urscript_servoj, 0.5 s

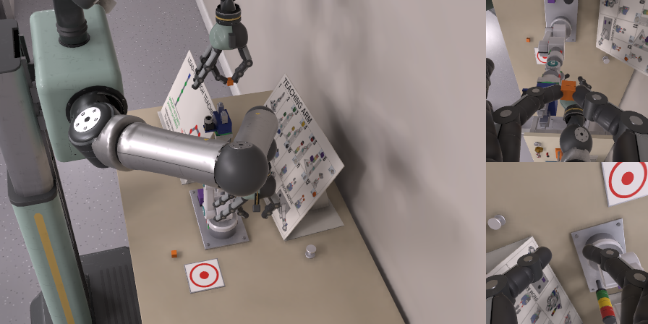R joints 116 50 -128 126 -66 3 -4, 419 -255 199, -1 0 -100, -97 25 1, 31, tips 0 -25 145, 23 98 133, 0 24 147, -23 101 131. L joints 132 16 -94 107 -70 41 7, 404 -47 483, -3 -20 -98, 100 -9 -1, 8, tips 0 15 143, 23 -78 145, 0 -11 144, -23 -88 141. Torso joints 701. Base. Camera 60 -1238 1432, 22 67 -71, 96 -28 3
servoj([2.0189, 0.8686, -2.2365, 2.2041, -1.1528, 0.0535, -0.0641]) # right
rq_move(192) # right
set_thumb([0.000, -0.025, 0.145]) # right
set_index([0.023, 0.098, 0.133]) # right
set_middle([0.000, 0.024, 0.147]) # right
set_ring([-0.023, 0.101, 0.131]) # right
servoj([2.3117, 0.2819, -1.6378, 1.8696, -1.2222, 0.7238, 0.1142]) # left
rq_move(240) # left
set_thumb([0.000, 0.015, 0.143]) # left
set_index([0.023, -0.078, 0.145]) # left
set_middle([0.000, -0.011, 0.144]) # left
set_ring([-0.023, -0.088, 0.141]) # left
set_torso([0.701])
set_base([0.000, 0.000, 0.0000])

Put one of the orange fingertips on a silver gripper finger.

servoj([2.0175, 0.8652, -2.2355, 2.2024, -1.1522, 0.0543, -0.0623]) # right
rq_move(191) # right
set_index([0.023, 0.102, 0.129]) # right
set_ring([-0.023, 0.104, 0.128]) # right
servoj([2.3590, 0.0523, -1.5440, 1.7172, -1.2082, 0.7527, 0.3079]) # left
rq_move(255) # left
set_thumb([0.000, -0.016, 0.124]) # left
set_middle([0.000, 0.033, 0.110]) # left
set_ring([-0.023, -0.089, 0.140]) # left
set_base([0.000, 0.000, -0.0001])
